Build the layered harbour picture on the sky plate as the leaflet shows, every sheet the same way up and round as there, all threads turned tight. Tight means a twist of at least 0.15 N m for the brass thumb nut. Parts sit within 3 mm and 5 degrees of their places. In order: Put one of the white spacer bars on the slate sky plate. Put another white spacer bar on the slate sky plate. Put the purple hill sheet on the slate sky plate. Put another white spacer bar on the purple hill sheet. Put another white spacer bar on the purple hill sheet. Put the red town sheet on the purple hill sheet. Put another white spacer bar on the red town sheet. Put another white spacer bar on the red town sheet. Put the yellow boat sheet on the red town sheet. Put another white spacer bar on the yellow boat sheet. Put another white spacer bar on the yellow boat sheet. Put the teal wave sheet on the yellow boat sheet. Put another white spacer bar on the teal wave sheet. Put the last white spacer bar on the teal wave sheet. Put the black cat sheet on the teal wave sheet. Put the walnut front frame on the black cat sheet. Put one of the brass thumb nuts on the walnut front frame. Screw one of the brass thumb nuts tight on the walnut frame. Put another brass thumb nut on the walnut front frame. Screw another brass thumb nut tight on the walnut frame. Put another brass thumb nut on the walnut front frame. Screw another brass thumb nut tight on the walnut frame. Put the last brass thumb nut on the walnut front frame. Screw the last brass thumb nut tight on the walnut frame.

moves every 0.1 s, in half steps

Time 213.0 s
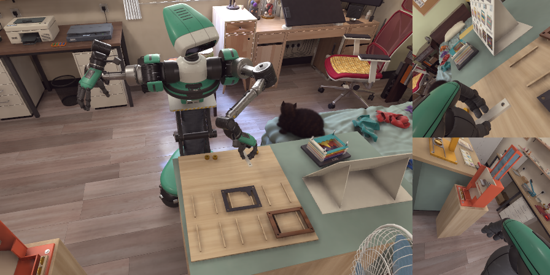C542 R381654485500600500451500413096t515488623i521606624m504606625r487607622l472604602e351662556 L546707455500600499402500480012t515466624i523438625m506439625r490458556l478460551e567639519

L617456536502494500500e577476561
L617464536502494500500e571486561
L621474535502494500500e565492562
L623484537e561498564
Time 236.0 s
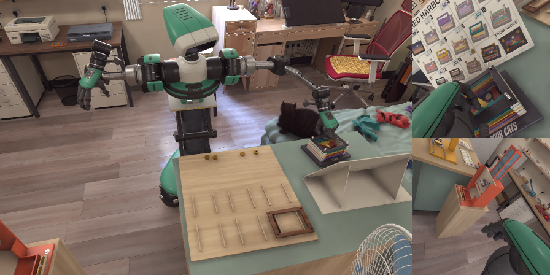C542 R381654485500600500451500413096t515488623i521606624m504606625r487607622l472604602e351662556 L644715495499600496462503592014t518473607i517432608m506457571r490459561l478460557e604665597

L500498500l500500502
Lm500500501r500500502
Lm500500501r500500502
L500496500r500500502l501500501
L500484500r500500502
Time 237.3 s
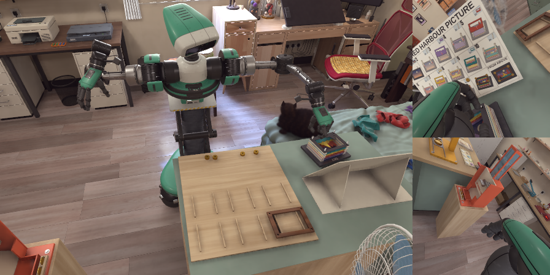C542 R381654485500600500451500413096t515488623i521606624m504606625r487607622l472604602e351662556 L625698477499600497461502592014t518474607i517432608m506456574r490460566l479461560e606659585

L399508413502498500500e500464420
L400506415502498498500e494460412
L402504415502498498500e485460407
L402506415e475466404
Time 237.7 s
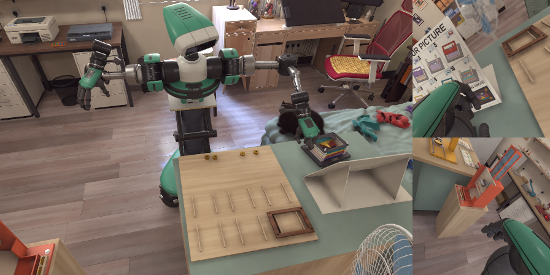C542 R381654485500600500451500413096t515488623i521606624m504606625r487607622l472604602e351662556 L604700459500600499460501591014t518474607i517432608m506456574r490460566l479461560e605651567

L402506415500498500500e467470402
L410506422500498500500e463476408
L423504435e462482423
L447502454500498500500
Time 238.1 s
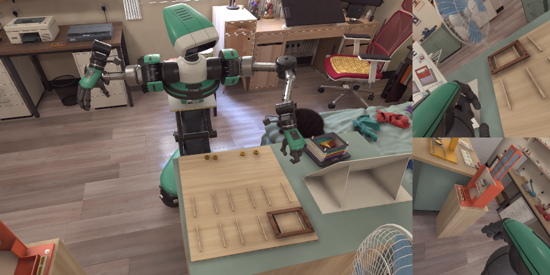C542 R381654485500600500451500413096t515488623i521606624m504606625r487607622l472604602e351662555 L585701443499600500459500591014t518474607i517432608m506456574r490460566l479461560e597645548

L466500472
L485500487
hold
hold
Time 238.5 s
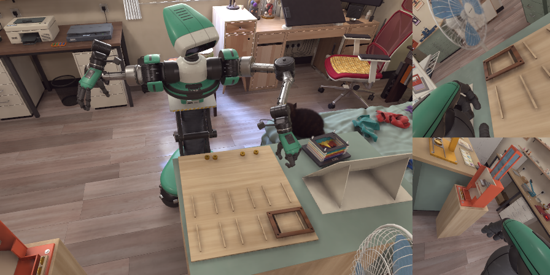C542 R381654485500600500451500413096t515488623i521606624m504606625r487607622l472604602e351662555 L581702439499600500458500591014t518474607i517432608m506456574r490460566l479461560e594645543

hold
B502503496
B509512484
B519525468
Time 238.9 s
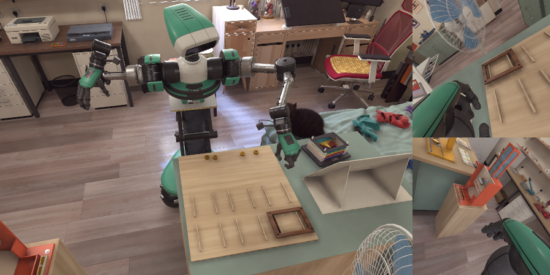C542 R380654487501600500448500415096t515488623i521606624m504606625r487607622l472604602e353662557 L579700435500600499461501592014t518474607i517432608m506456574r490460566l479461560e596645540

B528535454
B533542445
B535543442
B532541445
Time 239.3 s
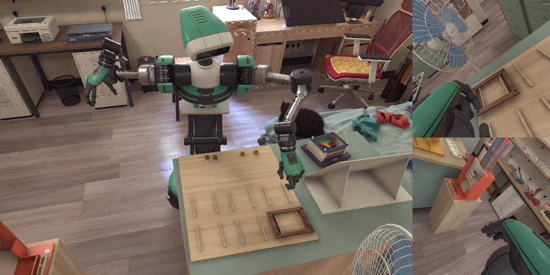C542 R387654491500600500435500424096t515488623i521606624m504606625r487607622l472604602e368662565 L574702409499600500475500597014t518474607i517432608m506456574r490460566l479461560e606645513

L494496502500500498500 B526533455
B517522470
B508510487
hold
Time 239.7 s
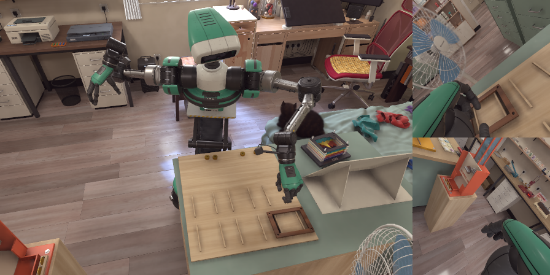C542 R388654493500600500430500429096t515488623i521606624m504606625r487607622l472604602e377662569 L570702397500600500483499598014t518474607i517432608m506456574r490460566l479461560e609645495

hold
hold
hold
L504502498
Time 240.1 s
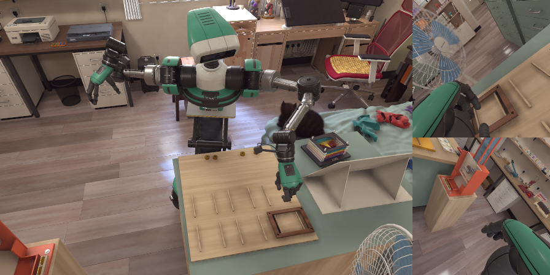C542 R388654494500600500430500429096t515488623i521606624m504606625r487607622l472604602e377662569 L569702398500600500483500598014t518474607i517432608m506456574r490460566l479461560e609645495

hold
hold
hold
hold
